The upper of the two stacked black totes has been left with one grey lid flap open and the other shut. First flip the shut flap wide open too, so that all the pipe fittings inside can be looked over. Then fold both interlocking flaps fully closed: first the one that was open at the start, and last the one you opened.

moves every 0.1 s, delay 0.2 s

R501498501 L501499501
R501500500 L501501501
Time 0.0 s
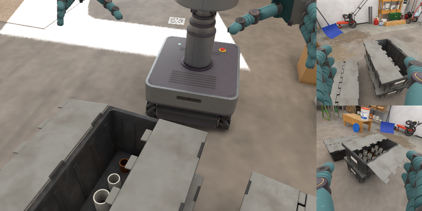C541 R431617523532532411409483461202t500381732i537616735m500616735r463616735e399488647 L584593430442526423421502561202t500620732i537383734m500383734r463383734e662462495

R501506500e500509499 L501506501e499509499
R501515500e500518499 L501514500e499518499
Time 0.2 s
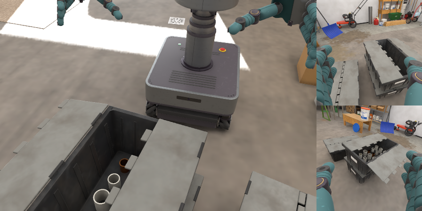C541 R431617523532532411409483461202t500381732i537616735m500616735r463616735e399488647 L584593430442526423421502561202t500620732i537383734m500383734r463383734e662462495

R501522501e500525499 L500522501e500526499
R501522501e500526499 L500523501e500527499
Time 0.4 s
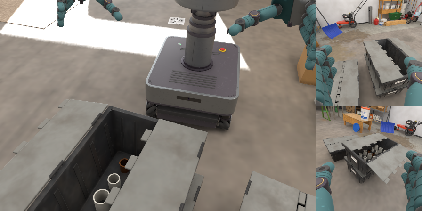C541 R431619523532532411409483461202t500381732i537616735m500616735r463616735e399489647 L585595430442526423421502561202t500620732i537383734m500383734r463383734e661463495

R501521501e500524499 L501521501e500525499
R501518501e500521499 L501518500e499521499
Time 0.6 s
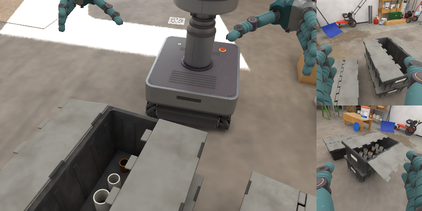C541 R431625523532532411409483461202t500381732i537616735m500616735r463616735e399494647 L584600430442526423421502561202t500620732i537383734m500383734r463383734e661468495

R501516500e500519499 L501517500e499520499
R500515500e500518499 L501516501e499519500
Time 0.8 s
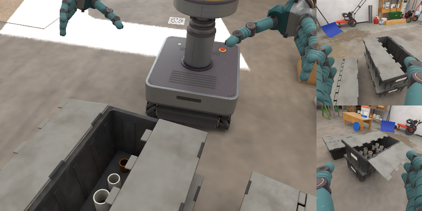C541 R431629523532532411409483461202t500381732i537616735m500616735r463616735e399499647 L584605430442526423421502561202t500620732i537383734m500383734r463383734e662473495

R500518500e500521499 L501519501e500521500
R501518501e500521499 L501519501e499522500
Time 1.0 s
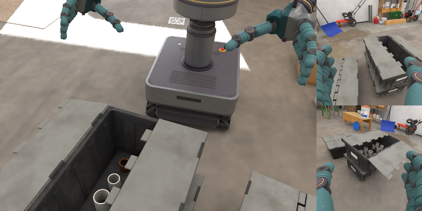C541 R431633523532532411409483461202t500381732i537616735m500616735r463616735e399503647 L584609430442526423421502561202t500620732i537383734m500383734r463383734e662477494

R501519501e500522499 L501519500e499522500
R501515501e500519500 L501515500e499518501
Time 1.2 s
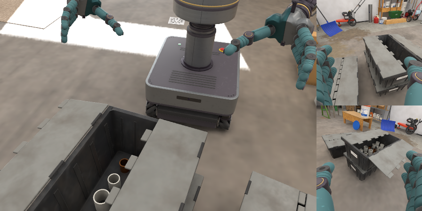C541 R430637523532532411409483461202t500381732i537616735m500616735r463616735e399507647 L584613430442526423421502561202t500620732i537383734m500383734r463383734e662481495

R501509501 L501509501
R501501500
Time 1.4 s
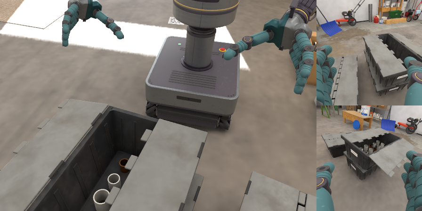C541 R431641523532532411409483461202t500381732i537616735m500616735r463616735e399511647 L585617430442526423421502561202t500620732i537383734m500383734r463383734e662485495

hold
hold
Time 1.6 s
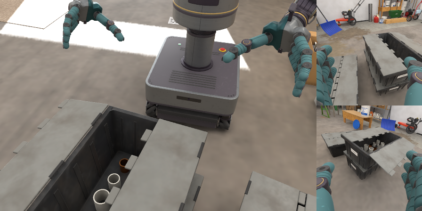C541 R431643523532532411409483461202t500381732i537616735m500616735r463616735e399514648 L584618430442526423421502561202t500620732i537383734m500383734r463383734e662488495

hold
hold
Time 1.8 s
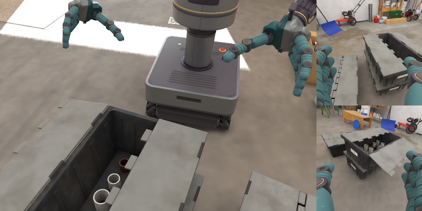C541 R431643523532532411409483461202t500381732i537616735m500616735r463616735e399513647 L585618430442526423421502561202t500620732i537383734m500383734r463383734e662487495

L492505500498499497500t500494500i500506500m500506500r500506500
L482513498497497493500t500489500i500511500m500511500r500511500
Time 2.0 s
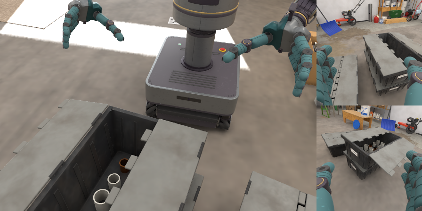C541 R431643523532532411409483461202t500381732i537616735m500616735r463616735e399513647 L584618430442526423421502561202t500620732i537383734m500383734r463383734e662488495

L470520497496495490500t500489500i500512500m500512500r500512500
L463523496495493488500t500491500i500511500m500511500r500511500
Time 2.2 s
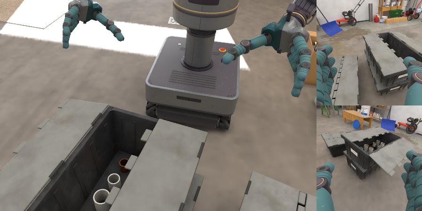C541 R431643523532532411409483461202t500381732i537616735m500616735r463616735e399513647 L582620430443526422421505561200t500616732i537387735m500387735r463387735e661488494

L455525495495492485500t500493500i500511500m500511500r500511500e445529478
L448527494496490483500t500494500i500511500m500511500r500511500e431529478
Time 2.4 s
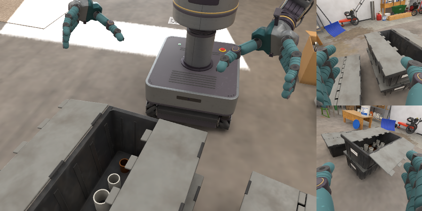C541 R431643523532532411409483461202t500381732i537616735m500616735r463616735e399513647 L576624429447528420419513557184t500608732i537396735m500396735r463396735e655493491

L442527493498489481500t500494500i500511500m500511500r500511500e420525481
R500498501 L438526492500488481500t500493500i500511500m500511500r500511500
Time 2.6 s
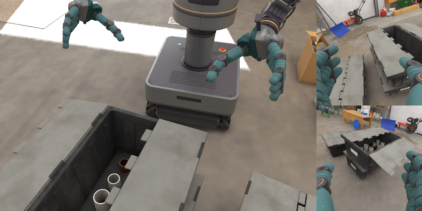C541 R431643523532532411409483461202t500381732i537616735m500616735r463616735e399513647 L567630427455529416418524552173t500604733i537403735m500403735r463403735e645499487

L435525490503489480500t500492499i500511500m500511500r500511500
L434525490505489479500t500491499i500511500m500511500r500511500
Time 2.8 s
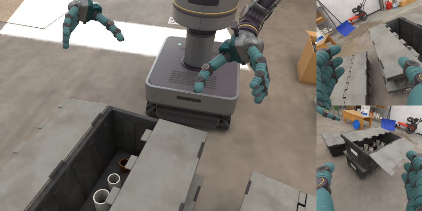C541 R431643523532532411409483461202t500381732i537616735m500616735r463616735e399513647 L555636425465532412419536546163t500601733i537410735m500410735r463410735e630505483

L432520489508491479500t500491499i500512500m500512500r500512500
R501498500 L432519489511492480500t500490500i500512500m500512500r500512500
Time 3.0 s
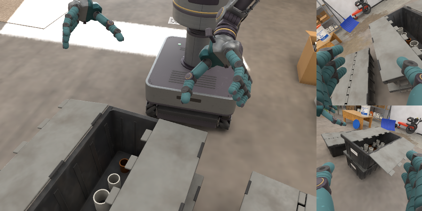C541 R431643523532532411409483461202t500381732i537616735m500616735r463616735e399513647 L542642423476537410421546540150t500595732i537417735m500417735r463417735e613509482

L434516488514494482500t500490500i500512500m500512500r500512500
L436515488516496483500t500489500i500512500m500512500r500512500e441499516
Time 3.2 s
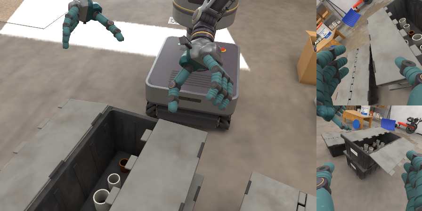C541 R431643523532532411409483461202t500381732i537616735m500616735r463616735e399513647 L529647420488544411426556537138t500590732i537424735m500424735r463424735e596511483

L440512488517499485500t500489500i500512500m500512500r500512500e452500516
L444511489518502488500t500488500i500512500m500512500r500512500e461505514
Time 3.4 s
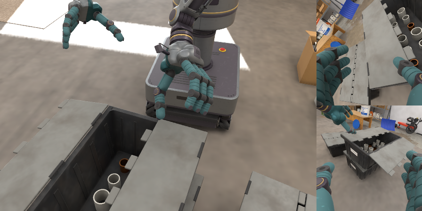C541 R431643523532532411409483461202t500381732i537616735m500616735r463616735e399513647 L516651417498552415432562539125t500585732i537432735m500432735r463432735e581511486

L449509488517505491500t500488500i500512500m500512500r500512500e472508512
L455508488516508493500t500489500i500511500m500511500r500511500e479513509
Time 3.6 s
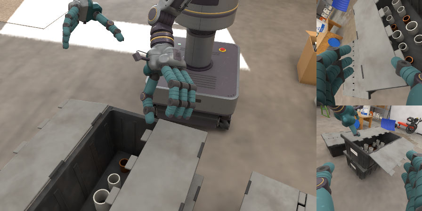C541 R431643523532532411409483462202t500381732i537616735m500616735r463616735e399513648 L504655415506561421439565546111t500578732i537439735m500439735r463439735e570512490

L462508490514510495500t500488500i500505500m500505500r500505500e487516506
L469506490511510497500t500488500i500504500m500504500r500504500
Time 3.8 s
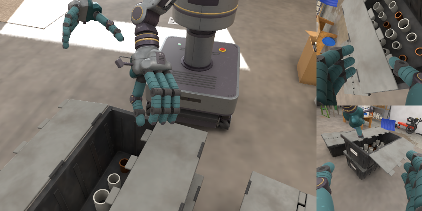C541 R430643523532532411409483462202t500381732i537616735m500616735r463616735e399513648 L494657413508569428445563555096t500571732i537446735m500446735r463446735e562514493

R501498501 L477505492508509499500t500488500
L483504494506508501500t500488500
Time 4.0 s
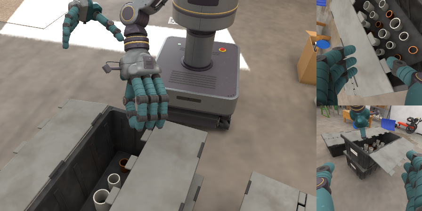C541 R430643523532532411409483461202t500381732i537616735m500616735r463616735e399513648 L487660411508576435452560564086t500564732i537450735m500450735r463450735e558518495

L491501497t500495499i500504499m500504499r500504499
Lt500499500i500501500m500501500r500501500
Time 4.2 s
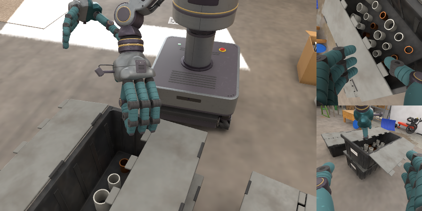C541 R431643523532532411409483461202t500381732i537616735m500616735r463616735e399513648 L482662410506579439457557570078t500557732i537451735m500451735r463451735e557521496

L501498499499502501500t500498500i500501500m500501500r500501500
L501498500t500490499i500504500m500504500r500504500
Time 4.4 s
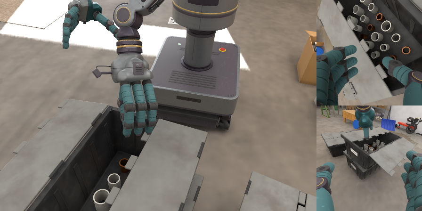C541 R431643523532532411409483461202t500381732i537616735m500616735r463616735e399513648 L481662409504580441458555572072t500553732i537453734m500453734r463453734e557522496

Lt500498500i500499500m500499500r500499500
Lt500499500
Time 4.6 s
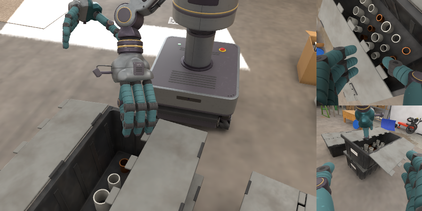C541 R431643523532532411409483461202t500381732i537616735m500616735r463616735e399513648 L481662409503580440459556572072t500553732i537453735m500453735r463453735e557522495

hold
L502497501
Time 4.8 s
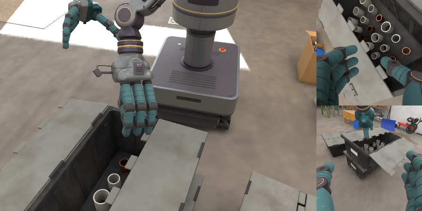C541 R431643523532532411409483461202t500381732i537616735m500616735r463616735e399513648 L480662409503580440459556572067t500549731i537454735m500454735r463454735e558521495

hold
L502497501
hold
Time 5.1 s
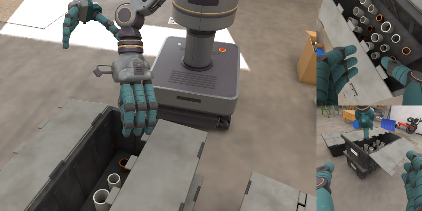C541 R431643523532532411409483461202t500381732i537616735m500616735r463616735e399513648 L481662409503580440459556572069t500550732i537452735m500452735r463452735e558521495

hold
Rt500501500i500499500m500499500r500499500 L501503498500501499500
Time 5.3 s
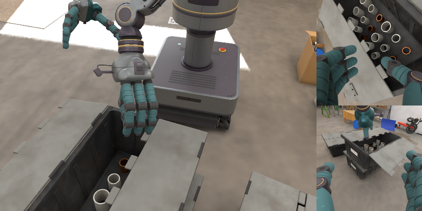C541 R431643523532532411409483461202t500381732i537616735m500616735r463616735e399513648 L481662409503580440459556572069t500550732i537452735m500452735r463452735e558521495

Rt500507500i500493500m500493500r500493500 L501510495500502498500
Rt500512500i500488500m500488500r500488500 L503517493499503497500
Rt500511500i500489500m500489500r500489500 L504519491497503496500
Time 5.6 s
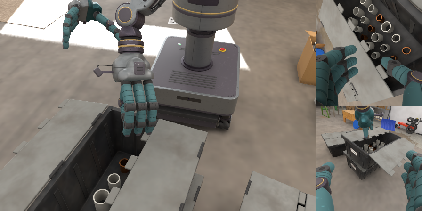C541 R431643523532532411409483461202t500381732i537616735m500616735r463616735e399513648 L481662409503580440459556572069t500550732i537452735m500452735r463452735e558521495

Rt500508499i500489499m500489499r500489499 L506521492495503496500
Rt500506499i500489499m500489499r500489499 L508522493494502495500
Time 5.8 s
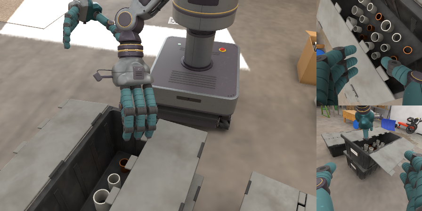C541 R431643523532532411409483461192t500388733i537608735m500608735r463608735e399513648 L481666407504580440462557573069t500550732i537452735m500452735r463452735e556526496

R500498499504499499500t500506500i500489500m500489500r500489500 L512522494494501495500
R499498496509499498500t500507500i500488500m500488500r500488500 L515520494493500495500
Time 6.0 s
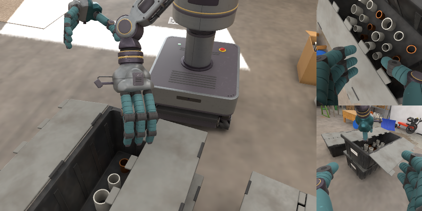C541 R431643523532532411409483461179t500394732i537601735m500601735r463601735e399513648 L482671405505578438465560573069t500550732i537452735m500452735r463452735e554531498

R498498493514498498500t500508500i500487500m500487500r500487500 L518516495493498496500
R498499493517498497500t500509500i500488500m500488500r500488500 L520513499493496497500
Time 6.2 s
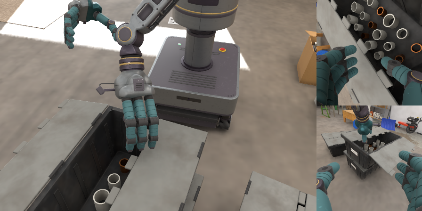C541 R431643523532534412409484461168t500397732i537594734m500594734r463594734e399512647 L485676404508576436468563571069t500550732i537452735m500452735r463452735e552537501

R497499491518498496500t500509499i500488500m500488500r500488500 L520506502493493499500
R498499489518499496500t500509499i500488500m500488500r500488500 L520500506494491501500
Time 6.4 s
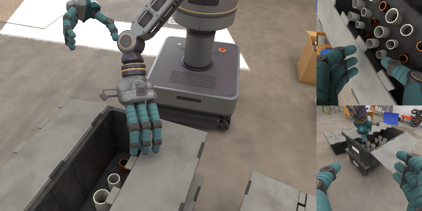C541 R430644522534541415409490459156t500402732i537586734m500586734r463586734e398506641 L488680402512573433469567567069t500550732i537452735m500452735r463452735e551542503

R499500488518500496500t500510500i500488500m500488500r500488500 L518491510497488504500
R499501487519501497500t500511500i500488500m500488500r500488500 L518484512499485507500
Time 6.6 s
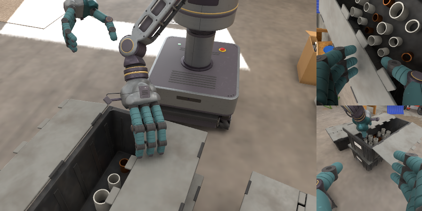C541 R429644520536550421409498458143t500407732i537579734m500579734r463579734e398498633 L493682402515570430467570563069t500550732i537452735m500452735r463452735e550544504

R499502486519502497500t500512500i500488500m500488500r500488500 L518475512501482512500
R499503485518503497500t500512500i500488500m500488500r500488500 L519470511503480516500
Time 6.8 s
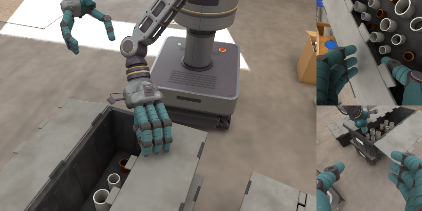C541 R429645518538557427409507458130t500413732i537571734m500571734r463571734e399491623 L496681404519568429461571558069t500550732i537452735m500452735r463452735e550543503

R500504484517504498500t500512500i500488500m500488500r500488500 L522462508504478520500
R501504483517505500500t500511500i500488500m500488500r500488500 L526458506505477523500
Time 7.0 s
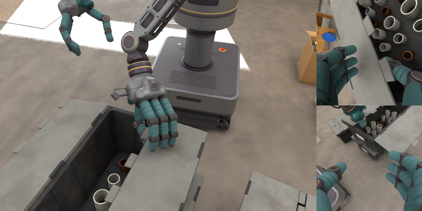C541 R428646515538565435409515462116t500419732i537563734m500563734r463563734e401484612 L500677407521570431448567553070t500551732i537452735m500452735r463452735e553537500

R503505482516506501500t500512500i500495500m500495500r500495500 L531455502505475525500
R502505482515508502500t500512500i500495500m500495500r500495500 L535455499505474526500
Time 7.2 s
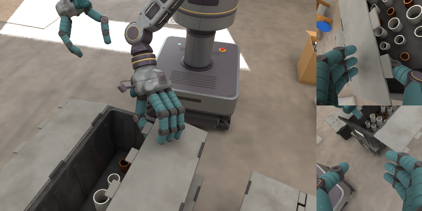C541 R428647512539571441408522467102t500426732i537556734m500556734r463556734e404480601 L504671409520574436432558545070t500551732i537452735m500452735r463452735e560528495

R501506483514509503500t500512500 L538458496505473527500e571465481
R502506482514511505500t500512500i500498500m500498500r500498500 L541462493503473526500e573474486
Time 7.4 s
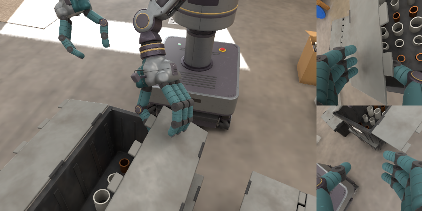C541 R428649509537577448407527474089t500433732i537550735m500550735r463550735e408476591 L509662410517578440416543533070t500551732i537452735m500452735r463452735e571517489

R503507482513513506500t500503500i500498500m500498500r500498500 L541470491502473525500e568480492
R504508482511515507500t500509498i500494499m500494499r500494499 L540477491501474523500t500499501e561487496
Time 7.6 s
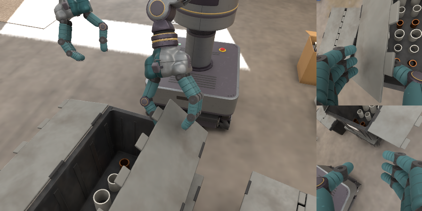C541 R428651505533582453406528483081t500440732i537549735m500549735r463549735e412474583 L516654410512583445405525518070t500551732i537452735m500452735r463452735e586508485

R503509484509517507500t500504500i500499500m500499500r500499500 L540485491500476521500e554496498
R504509484508518507500t500507499i500498500m500498500r500498500 L540491491498478518500e548502500
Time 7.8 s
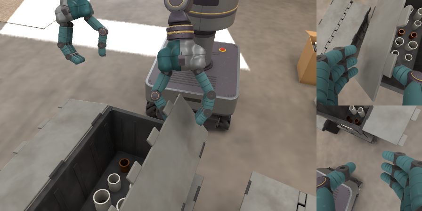C541 R428652501527587459404527494075t500445732i537548735m500548735r463548735e416471575 L524648408506585447400507499070t500551732i537452735m500452735r463452735e600503483

R504509486508520506500t500501501i500503501m500503501r500503501e486522510 L540500491497481515500t500499500e542509502
R505509485506522505500e479532519 L538506490496483513500e536514501
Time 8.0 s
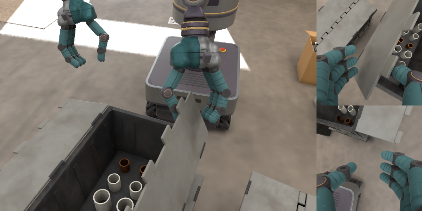C541 R428655498518591462403523507068t500449731i537545734m500545734r463545734e418471571 L532645406502586448402492482071t500551732i537452735m500452735r463452735e612501482

R502508485504525503500i500502500m500502500r500502500e476539521 L537511490496484511500e533520503
R500509483501527501500t500499500e480541516 L536514491495484511500t500499499
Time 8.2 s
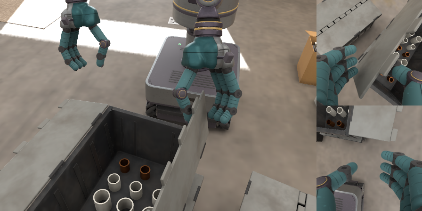C541 R429657495510594466404518522067t500451731i537546734m500546734r463546734e417474571 L540645404500585447407480468071t500551733i537452735m500452735r463452735e622502482

R500510484499529499500e483544512 L533518493495485511500
R502513486497531497500 L530522494495487511500
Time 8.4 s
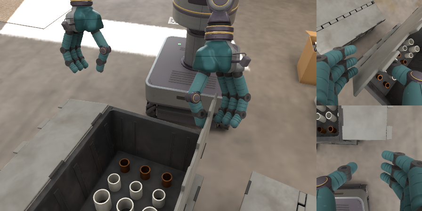C541 R429660492501595469409514540069t500450732i537547735m500547735r463547735e413480574 L547647402500583445413472458070t500551733i537452735m500452735r463452735e629505483

R502514487495532496500 L526523494495488510500
R501515488494532496500 L524525495495488511500t500501500
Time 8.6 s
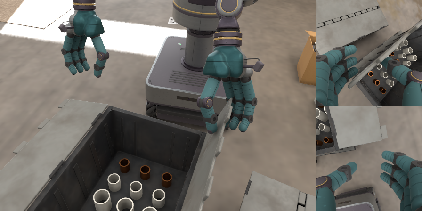C541 R429662489496595470420514558070t500450732i537547735m500547735r463547735e410488576 L554651400500582442421464450070t500550732i537452735m500452735r463452735e636510484

R501515488492531495500 L521526496496489511500r500501500
R501516489490529495500e488557524 L519527497497490512500e513525506
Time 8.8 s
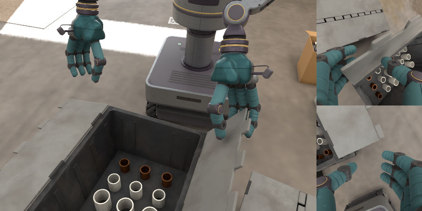C541 R429665486491595470436517575070t500449732i537548735m500548735r463548735e408496578 L560656398499580440429457444069t500550732i537452735m500452735r463451735e641516485

R501517492488528494500 L515528498498491512500r500502500e520540512
R501517493487526494500 L513528499499492512500e524548516
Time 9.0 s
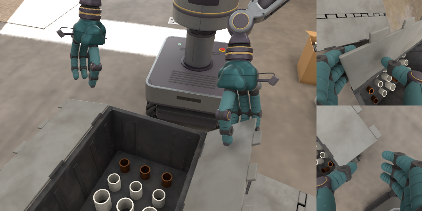C541 R429668483487594469455522586070t500449732i537548735m500548735r463548735e406505580 L565661397498578438437451440070t500550732i537452735m500452735r463451735e646524487

R501515493486523494500 L512532501500493512500m500501500r500502500
R500514493486520493500 L509530500499494512500i500501500
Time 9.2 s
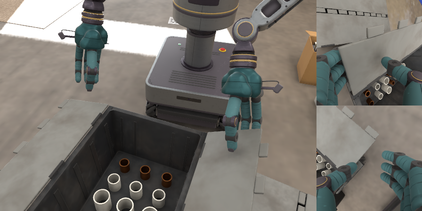C541 R428672481484593466474530592070t500449732i537548735m500548735r463548735e404516585 L567667396495577437446445437071t500550732i537452735m500451735r463451735e649529489

R500513495486517493500 L506529501499495511500
R500512497487514494500 L504524501500496510500i500502500r500499500
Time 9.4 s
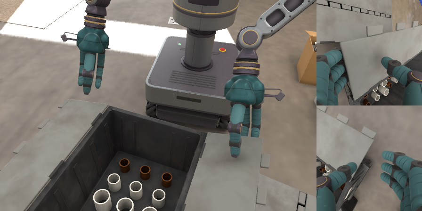C541 R428675480482590461492538592070t500449732i537548735m500548735r463548735e403528591 L570674396493577437454441433070t500550732i537451735m500452735r463452735e654539492

R500509498488511495500 L502519500500498509500
R499507498489507496500 L501514499500498508500
